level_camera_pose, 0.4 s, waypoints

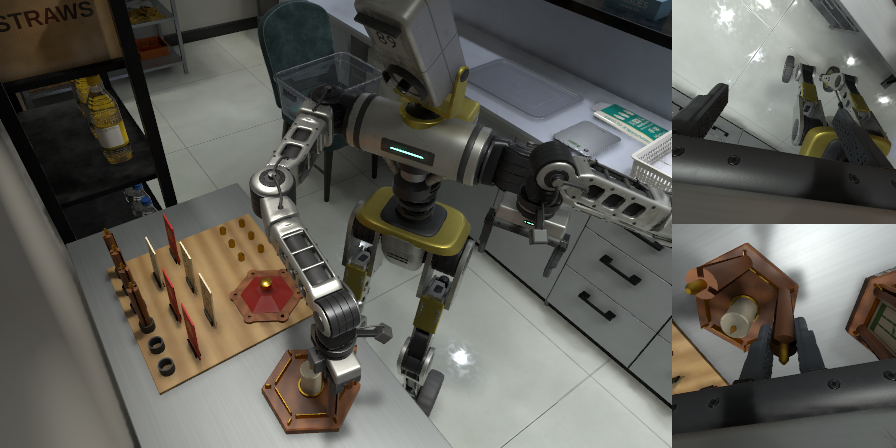R 19 837 458, 0 100 0, 42 0 -91, 23. L 349 656 612, 0 100 0, -88 0 48, 110. Base. Camera 1010, 2 69 72, 100 -3 0
R505709365500600500542500409023 L587664403500600500412500548110 B500500500

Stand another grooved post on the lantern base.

R505714365500600500542500409000
